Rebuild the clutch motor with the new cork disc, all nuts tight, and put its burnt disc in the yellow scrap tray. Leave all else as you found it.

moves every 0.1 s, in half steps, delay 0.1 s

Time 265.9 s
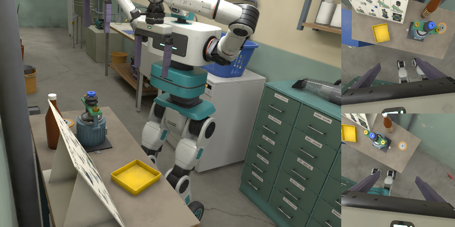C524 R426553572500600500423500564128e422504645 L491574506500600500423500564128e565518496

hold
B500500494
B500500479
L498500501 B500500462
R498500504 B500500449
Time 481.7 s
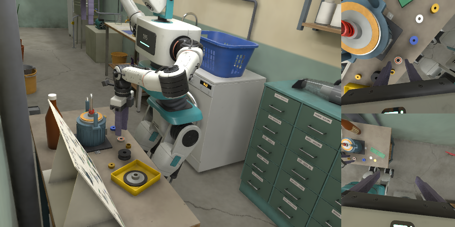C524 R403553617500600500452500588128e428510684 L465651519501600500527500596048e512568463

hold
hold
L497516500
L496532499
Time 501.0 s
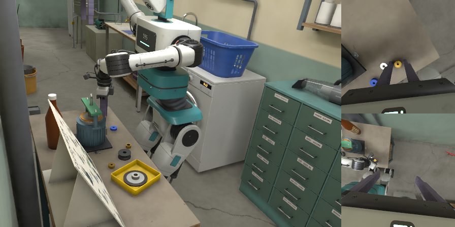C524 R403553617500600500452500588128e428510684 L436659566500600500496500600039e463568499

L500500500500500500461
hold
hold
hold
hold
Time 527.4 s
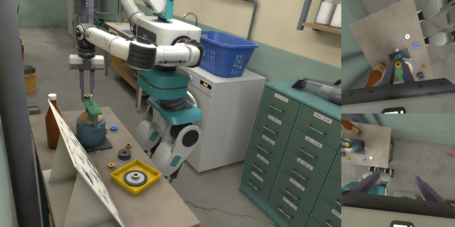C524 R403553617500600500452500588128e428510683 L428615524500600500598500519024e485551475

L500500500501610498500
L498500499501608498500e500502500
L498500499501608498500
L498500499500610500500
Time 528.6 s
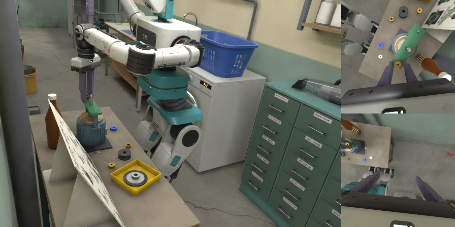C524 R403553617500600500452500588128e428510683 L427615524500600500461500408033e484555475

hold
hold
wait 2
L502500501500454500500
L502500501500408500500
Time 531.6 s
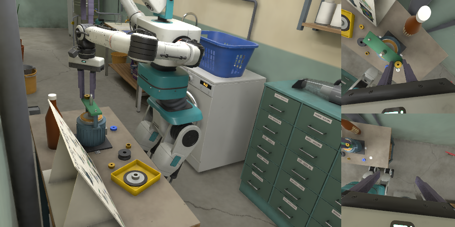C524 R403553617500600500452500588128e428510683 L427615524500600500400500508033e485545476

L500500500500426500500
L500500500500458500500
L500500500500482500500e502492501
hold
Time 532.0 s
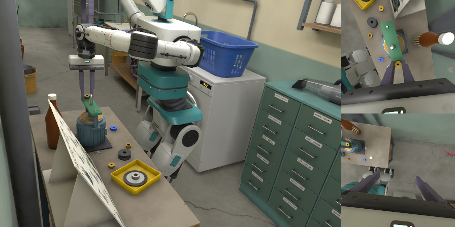C524 R403553617500600500452500588128e428510683 L428615524500600500408500461024e485544476

hold
hold
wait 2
L500500500500546500500
L500500500502590501500
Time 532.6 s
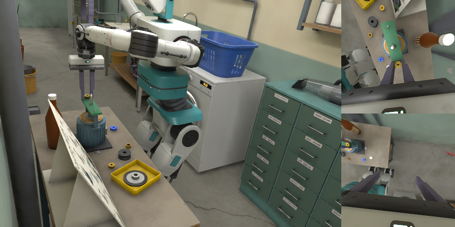C524 R403553617500600500452500588128e428510683 L428615524500600500406500465024e485544477

L500500500500606500500
L500500500500608500500e498508499
L500500500500610500500
L500500500500610500500
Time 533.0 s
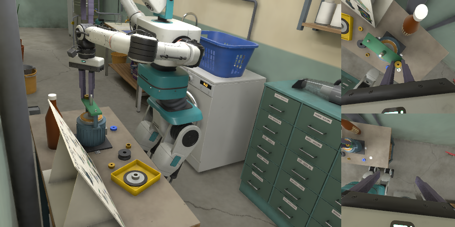C524 R403553617500600500452500588128e428510684 L428615524500600500410500543024e485546476

L500500500500610500500e501506498
L500500500501610498500
L500500500501610498500
L500500500500610500500
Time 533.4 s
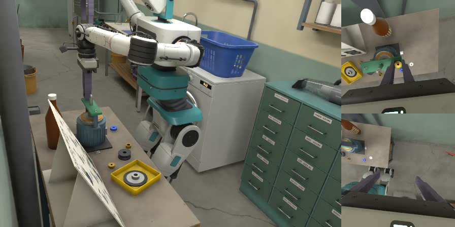C524 R403553617500600500452500588128e428510683 L428615524500600500462500593024e485548476

L500500500500608500500e501502498
L500500500500608500500
L500500500500610500500
L500500500500610500500
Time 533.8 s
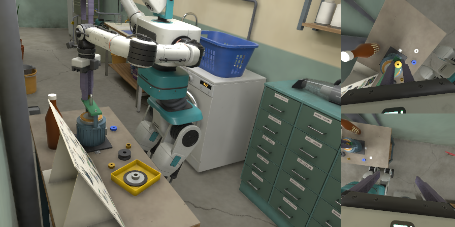C524 R403553617500600500452500588128e428510683 L428615524500600500552500586024e485550475

L500500500500610500500e501504498
L500500500500610500500
L500500500500610500500
L500500500500610500500
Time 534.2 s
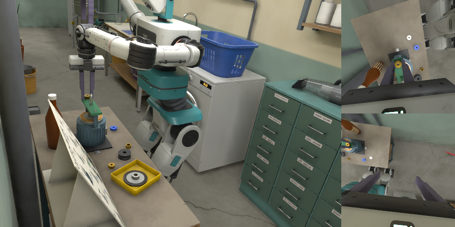C524 R403553617500600500452500588128e428510684 L428615524500600500598500519024e485552475

L500500500500608500500e500502500
L500500500500608500500
L500500500500610500500
L500500500500610500500
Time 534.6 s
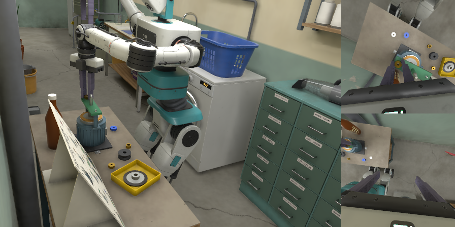C524 R403553617500600500452500588128e428510683 L428615524500600500580500440024e485554475

L500500500500610500500e500500500
L500500500500604500500
L500500500500578500500
L500500500500552500500
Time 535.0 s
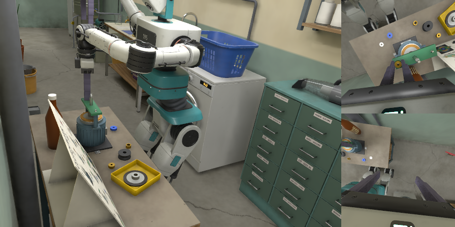C524 R403553617500600500452500588128e428510684 L428615524500600500521500402024e485554475

L500500500500540500500
L500500500500536500500
L500500500500536500500
L500500500500534500510
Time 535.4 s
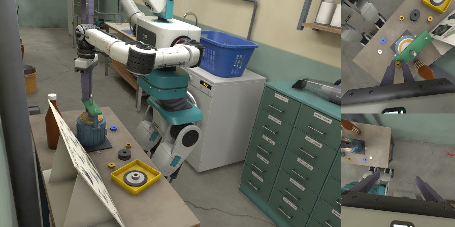C524 R403553617500600500452500588128e428510684 L428615524500600500486500401024e484555475

L500500500500532500509
L500500500500526500500
L500500500500516500500
hold
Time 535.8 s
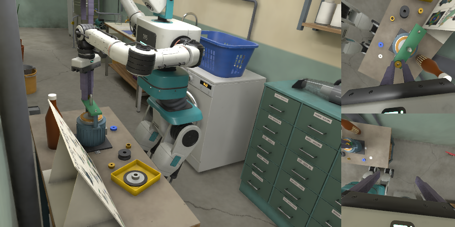C524 R403553617500600500452500588128e428510684 L428615524500600500463500407024e484556475

hold
hold
hold
hold
L500500500500454500500e499492502
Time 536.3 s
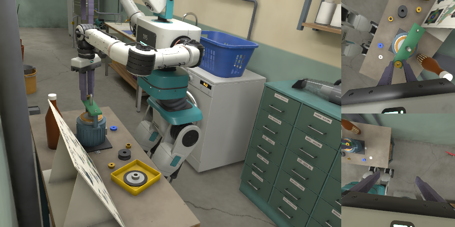C524 R403553617500600500452500588128e428510684 L428615524500600500461500408033e484556475

L500500500500408500500
L500500500500392500500
L500502500500390500500e499494502
L500500500500390500500
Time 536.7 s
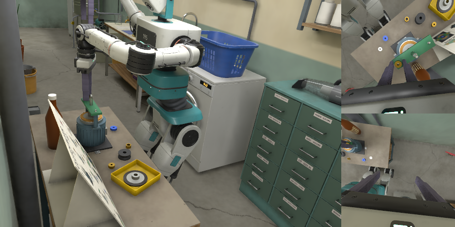C524 R403553617500600500452500588128e428510684 L428615524500600500525500403033e484554475

L500500500500392500500
L500500500500392500500e498490503
L500500500500390500500
L500498500500390500500
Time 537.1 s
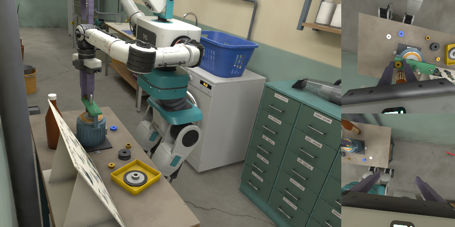C524 R403553617500600500452500588128e428510683 L427616524500600500588500453033e485553475

L500500500500390500500e498490503
L500500500500390500500
L500500500500390500500
L500500500501390498500
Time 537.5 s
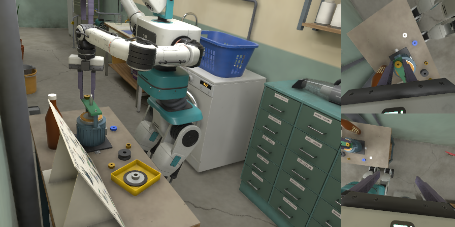C524 R403553617500600500452500588128e428510684 L428615524500600500594500534033e485552475

L500500500501392498500e498490503
L500500500500392500500
L500500500500390500500
L500500500500390500500e502490501
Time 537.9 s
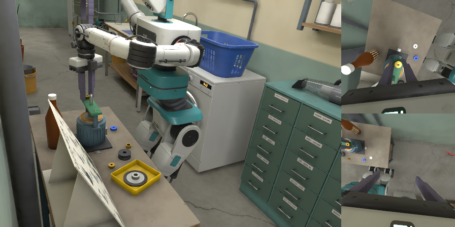C524 R403553617500600500452500588128e428510684 L427615524500600500538500592033e485550475

L500500500500390500500
L500500500500390500500
L500500500500392500500e498490503
L500500500500392500500
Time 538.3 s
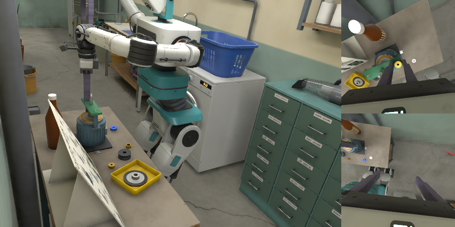C524 R403553617500600500452500588128e428510683 L427616524500600500466500594033e485549476

L500500500500390500500
L500500500500390500500e500488503
L500500500500390500500
L500500500500390500500
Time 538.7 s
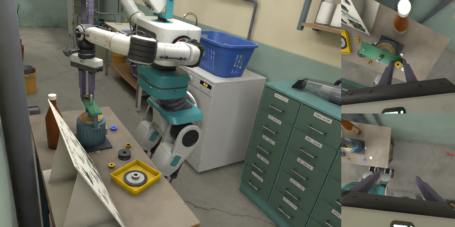C524 R403553617500600500452500588128e428510684 L427616524500600500408500538033e485546476

L500500500500396500467e502488501
L500500500500426500500
L500500500500458500500
L500500500502482501500
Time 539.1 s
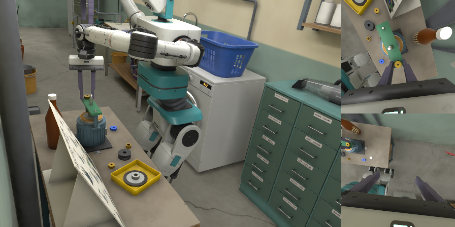C524 R403553617500600500452500588128e428510684 L427616524500600500407500465029e485544477

hold
L500498500500500500500
hold
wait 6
L500496500500528500500
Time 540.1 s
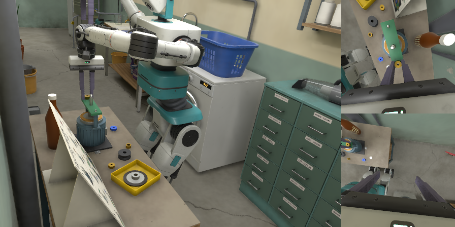C524 R403553617500600500452500588128e428510684 L428616524500600500408500460023e485544476

L500496500500556500500
L500498500500578500500
L500498500500592500500e501504498
L500498500500598500500
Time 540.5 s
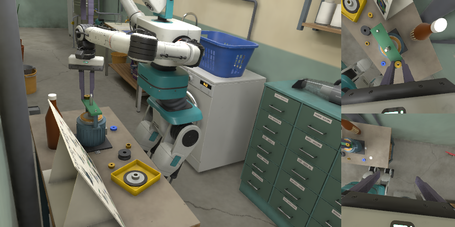C524 R403553617500600500452500588128e428510684 L428616524500600500400500506023e485546476

L500498500500598500500
L500498500500598500500
L500498500500598500500e501504498
L500498500500598500500
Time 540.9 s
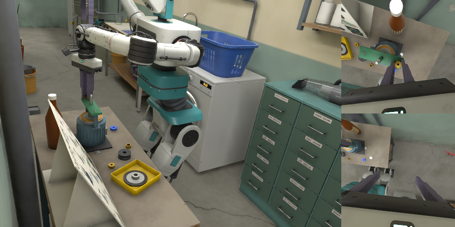C524 R403553617500600500452500588128e428510684 L428616524500600500424500565023e485548476

L500498500500600500500
L500498500500600500500
L500498500500600500500e500500500
L500498500500600500500
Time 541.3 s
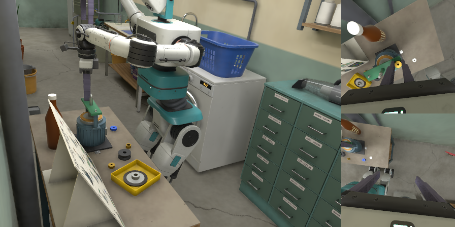C524 R403553617500600500452500588128e428510683 L428616524500600500497500600024e485549476

L500498500500600500500
L500498500500586500500
L500498500500566500500
L500498500500552500500
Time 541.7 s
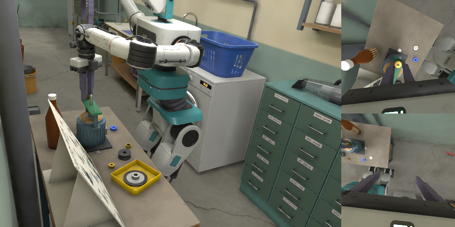C524 R403553617500600500452500588128e428510683 L427616524500600500559500581024e485551475

L500498500500542500500
L500498500500526500500
hold
hold
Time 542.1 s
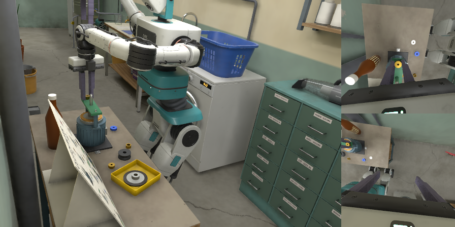C524 R403553617500600500452500588128e428510683 L427615524500600500576500565024e485552475

L500500500500544500500e500498500
L500500500500586500500
L500500500500604500500
L500500500500602500500e500502500
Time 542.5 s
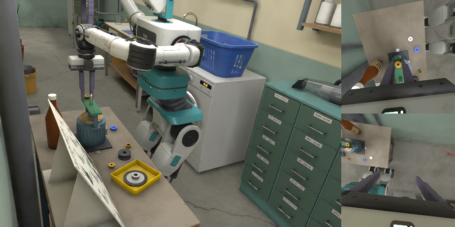C524 R403553617500600500452500588128e428510684 L427615524500600500592500539024e485552475

L500500500500568500500
hold
L498500499500506500500
hold
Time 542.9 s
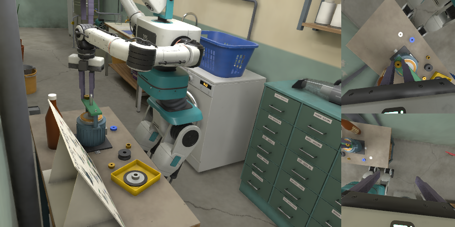C524 R403553617500600500452500588128e428510683 L428615524500600500600500493023e484552475

hold
L498500499499502502517
hold
L498500499500502500500
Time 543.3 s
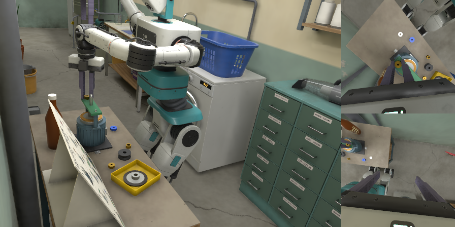C524 R403553617500600500452500588128e428510683 L428615524500600500600500492023e484552475

hold
hold
L502500501
hold
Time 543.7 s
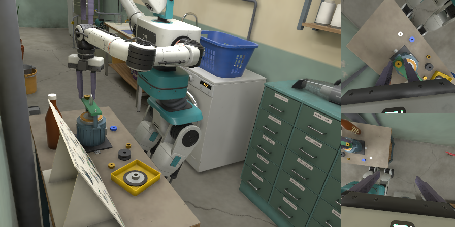C524 R403553617500600500452500588128e428510683 L427615524500600500600500491040e484552476

hold
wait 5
L500482500
L504462498
L518452496500494500500
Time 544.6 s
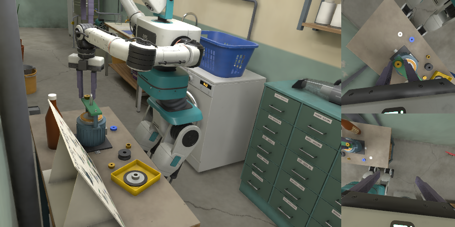C524 R403553617500600500452500588128e428510683 L427613524500600500600500491040e485551476

L539454491500484500500
L563472484500476500500
L584492480500468500500
L586502476500464500500
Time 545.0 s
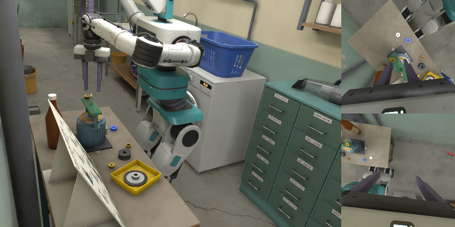C524 R403553617500600500452500588128e428510683 L438605522500600500600500505040e495548470

L580508472501464498500e575500468
L574516467500466497500
L564522463500466497500
L552528459501464498500
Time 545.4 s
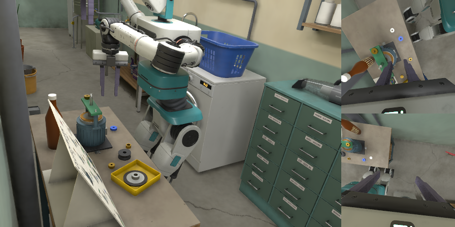C524 R403553617500600500452500588128e428510684 L455607515499600500595501532040e512550463

L544534453501464498500
L535540449500466497500
L526546444498466499500
L515552439500464500500
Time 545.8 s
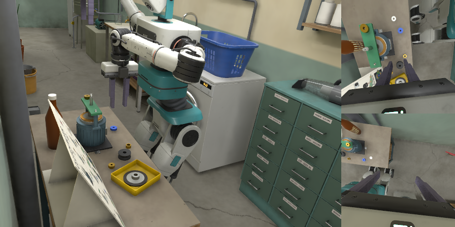C524 R403553617500600500452500588128e428510684 L464614506500600500585500553040e524554461

L505556435500464500500
L501560431498466499500
L496564430498466499500
L496564430499464502500
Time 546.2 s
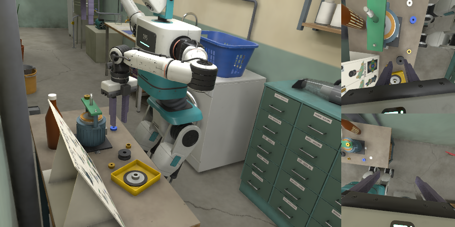C524 R403553617500600500452500588128e428510684 L466627492500600500567500574040e534559460

L496564430499464502500e514508501
L495564432499466502500e509508501
L494562436499470502500
L497560456500478500500
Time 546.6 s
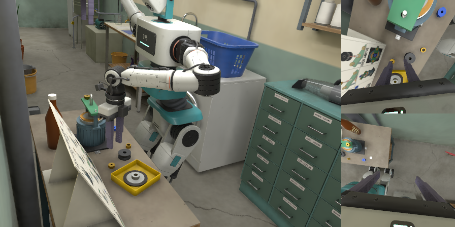C524 R403553617500600500452500588128e428510683 L464641476500600500545500589040e537562461

L499554477500488500500
L500534490
L500510497
hold
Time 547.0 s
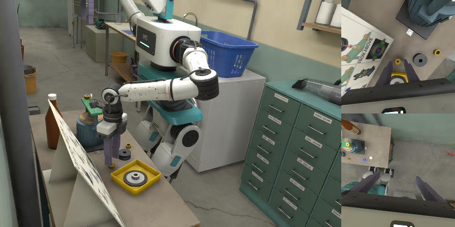C524 R403553617500600500452500588128e428510683 L464652469500600501535499594040e536565461

hold
hold
hold
L500516500
L500532500
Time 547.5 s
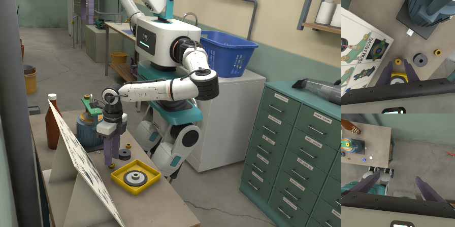C524 R403553617500600500452500588128e428510683 L464652470500600500535500594040e536566461

L500532500
L500524500
L500514500
hold
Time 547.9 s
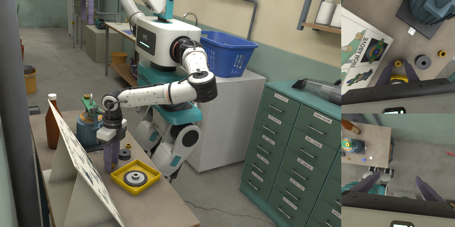C524 R403553617500600500452500588128e428510683 L464659470500600501535499594040e535567461

hold
L500500500500500500460
hold
hold
hold
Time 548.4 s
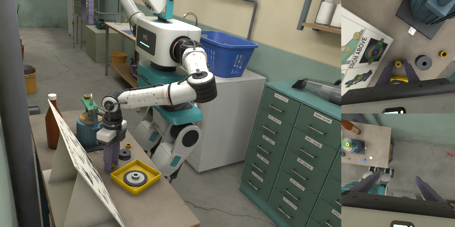C524 R403553617500600500452500588128e428510683 L464659470500600500535500594028e535567461

hold
hold
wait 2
L500484500
L499468502
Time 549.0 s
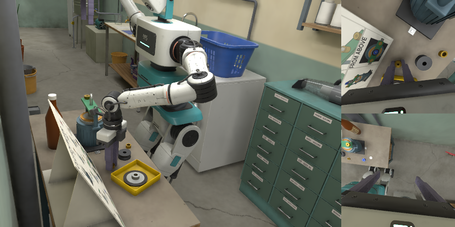C524 R403553617500600500452500588128e428510683 L464659470500600501535499594023e535567461

L498450503500494500500
L495436506500488500500
L491430513498478499500
L486430519498470499500
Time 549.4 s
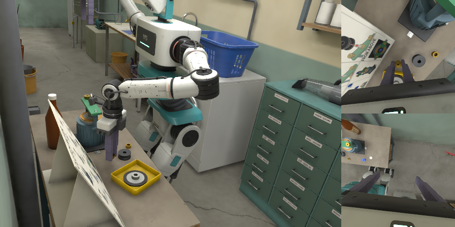C524 R403553617500600500452500588128e428510683 L463647471500600500528500596023e537565461

L483432520500466500500e485476497
L485436521501466498500
L484438523501466498500
L481440526500466500500
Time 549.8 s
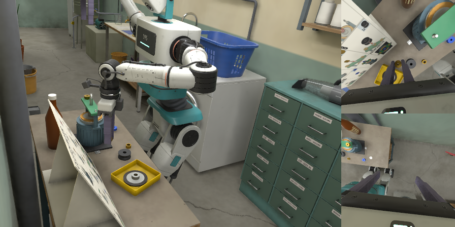C524 R403553617500600500452500588128e428510683 L460632475500600500503500600023e534560460

L478444526500466500500
L477446528500466500500
L475450531500464500500
L475452534500464500500
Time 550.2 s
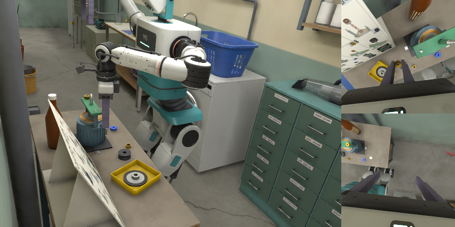C524 R403553617500600500452500588128e428510683 L454618482500600499473501596023e526556461

L470456538502466501500
L468462541502466501500
L465468544500466500500e451478509
L465476544500466500500e449476512
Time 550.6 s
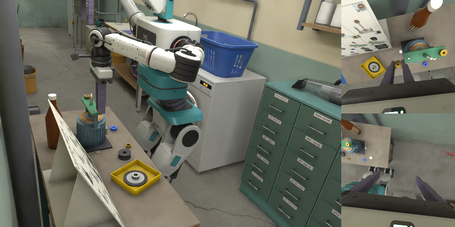C524 R403553617500600500452500588128e428510683 L448610490500600500451500587023e519553461

L471504536500474500500
L481526526502484501500
L491524513502492501500
hold
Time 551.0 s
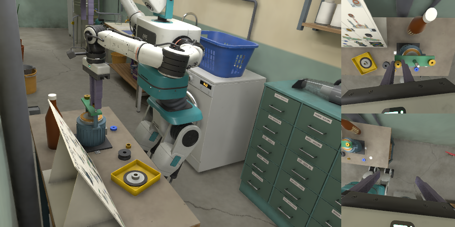C524 R403553617500600500452500588128e428510684 L443612497500600500437500578023e510551463

hold
hold
L500506500
L500510500
L500512500
